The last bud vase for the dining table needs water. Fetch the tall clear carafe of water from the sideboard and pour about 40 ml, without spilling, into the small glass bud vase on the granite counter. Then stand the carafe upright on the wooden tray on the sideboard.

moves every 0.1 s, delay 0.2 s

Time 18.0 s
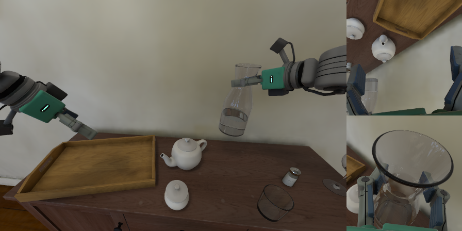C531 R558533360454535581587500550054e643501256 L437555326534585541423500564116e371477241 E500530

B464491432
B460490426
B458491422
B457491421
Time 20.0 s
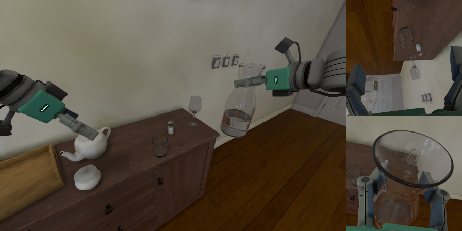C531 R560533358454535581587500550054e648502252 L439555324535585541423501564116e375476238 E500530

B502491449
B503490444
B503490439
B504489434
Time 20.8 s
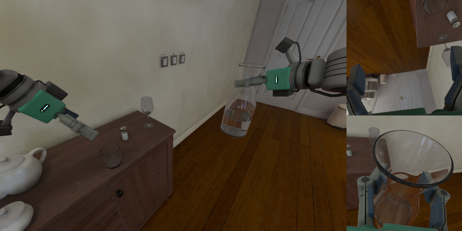C531 R560533358453535581587500550054e648502252 L439555324534585541423500564116e374476238 E500530

B504485418
B504485416
B504484413
B504484412
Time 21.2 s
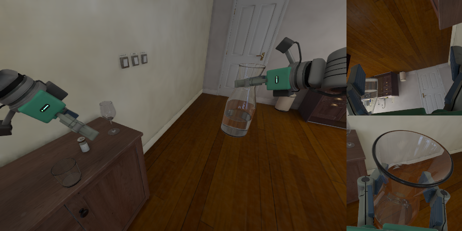C531 R560533358453535581587500550054e647502252 L439554324534585541423500564116e374475238 E500530

B504484411
B504484410
B504484410
B504483411
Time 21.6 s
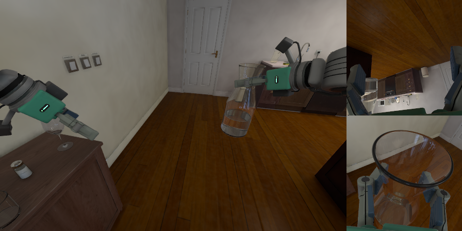C531 R560533358453535581587500550054e647502252 L439555324534585540423500564116e374476238 E500530

B504483412
R513505506500500501500 B504483412
B505483414
B505485416
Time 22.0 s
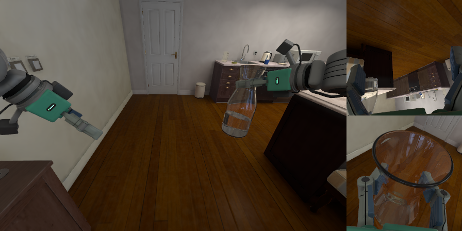C530 R562532360454535582587499550054e652503255 L442555326535584541423501564116e381475243 E500530

B504487419
B503488421
B503487425
B503486429
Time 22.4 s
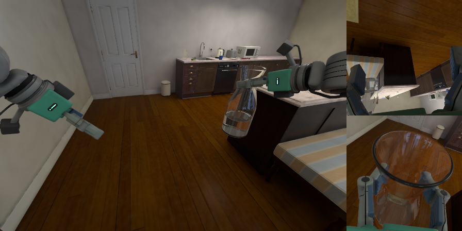C530 R562533360453534581587500550054e649503255 L441555326534585540423500564116e378475243 E500530

B503487433
B503489436
B503490440
B503491444
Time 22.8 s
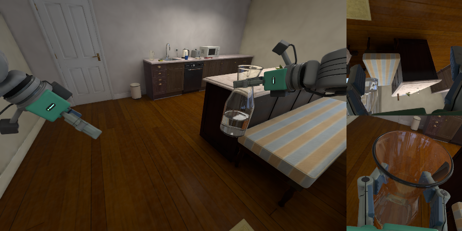C530 R560533361453534582587500550054e645502259 L439554328534585541423500564116e374476245 E500530

B503491450
B503492456
B502493462
B501494467
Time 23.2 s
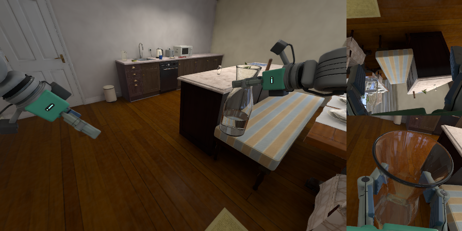C530 R559533362453534581587500550054e645502259 L438555328534585541423500564116e374477245 E500530

B501495473
B501496479
R501499501 B501498485
B501499491
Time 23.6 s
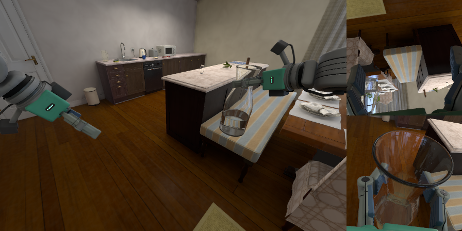C530 R559533362453534582587500550054e645502259 L439555328534585541423500564116e374477245 E500530

hold
hold
hold
hold
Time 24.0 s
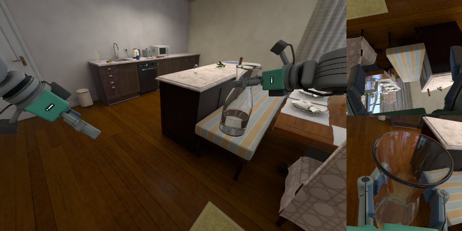C530 R559533362453534582587500550054e645502259 L438555328534585541423500564116e373477245 E500530

hold
hold
B502502499
B504505498
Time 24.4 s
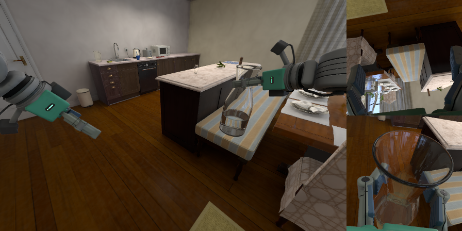C530 R560533362453534582587500550054e645502259 L439555328534585541423500564116e374477245 E500530

B506508497
B508511495
B510515494
B512518493
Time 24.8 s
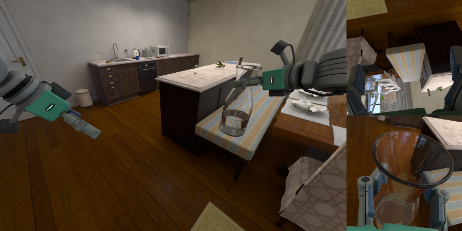C530 R559533362453534582587500550054e644502259 L438555328534585541423500564116e373477245 E500530

B515520492
B517522490
B519525489
B521528488
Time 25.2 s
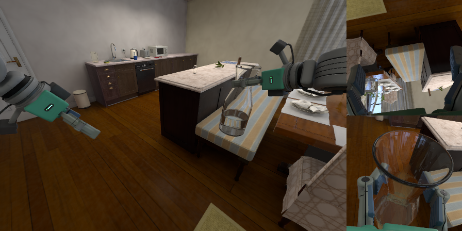C530 R559533362453534582587500550054e644502260 L438555328534585541423500564116e373477245 E500530

B523531487
B525533486
B527536485
B529539484
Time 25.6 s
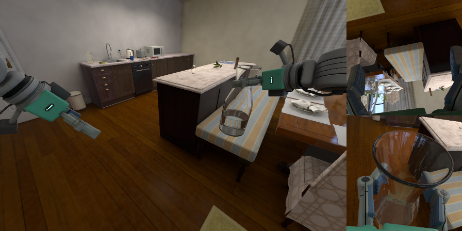C530 R559533362453534582587500550054e644502259 L438555328534585541423500564116e373477245 E500530

B530541483
B532543482
B534545481
B536547480
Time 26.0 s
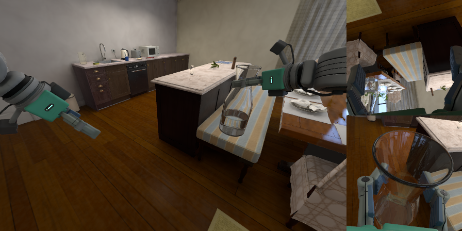C530 R559533362453534582587500550054e644502259 L438555328534585541423500564116e373477245 E500530

B537549479
B538551479
B540553478
B541554477
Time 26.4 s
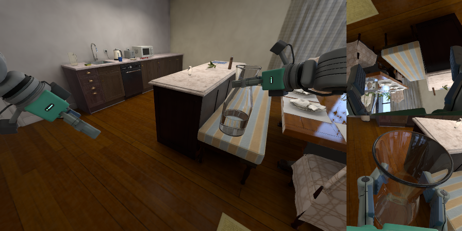C530 R559533362453534582587500550054e645502259 L438555328534585541423500564116e373477245 E500530

B542555476
B543557476
B545557474
B546560474
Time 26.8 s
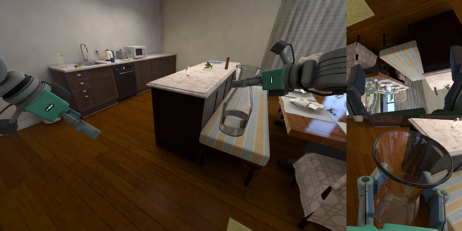C530 R559533361453534581587500550054e644501258 L438555328534585541423500564116e372477244 E500530

B546561475
B546562475
B547562474
B548563473
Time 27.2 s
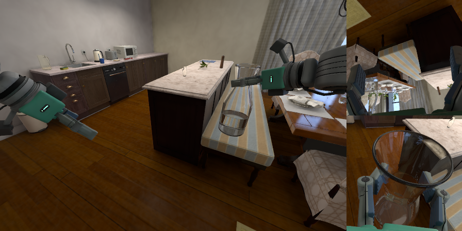C530 R558533360453534581587500550054e642500257 L436554327534585541423500564116e369477242 E500530

B549563473
B549563474
B549563474
B548563473
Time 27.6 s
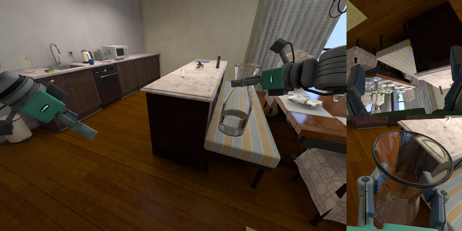C530 R558533360453534581587500550054e643501257 L437555327534585541423500564116e370477241 E500530

B548563473
B548563473
B548563473
B548563473
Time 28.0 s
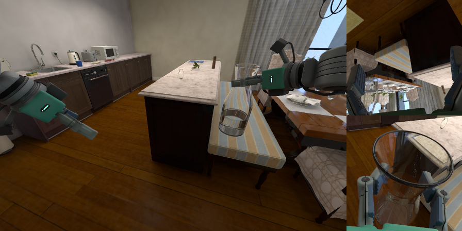C530 R558533360453534581587500550054e643501257 L437555327534585541423500564116e370477241 E500530

B547562474
B547561474
B546560475
B545559475
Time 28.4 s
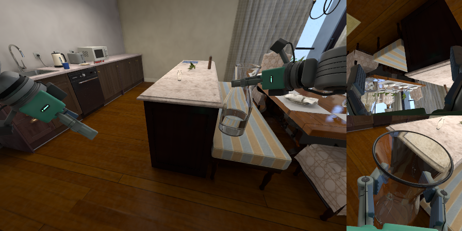C530 R558533360453534581587500550054e643501257 L437555327534585541423500564116e370477241 E500530

B544558476
B543556476
B542555477
B541553477
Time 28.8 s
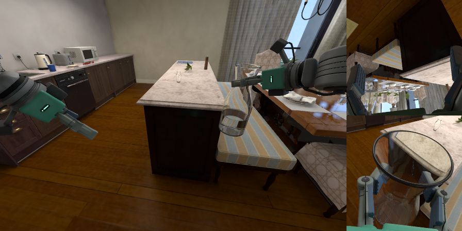C530 R558533360453534581587500550054e643501257 L437555326534585541423500564116e370477241 E500530

B540552478
B538550479
B536549480
B534547480
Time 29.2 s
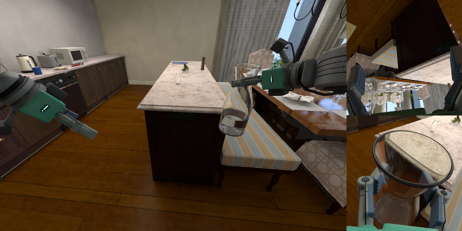C530 R558533360453534581587500550054e643501257 L437555326534585541423500564116e370477241 E500530

B533544481
B532542482
B530539483
B528537484
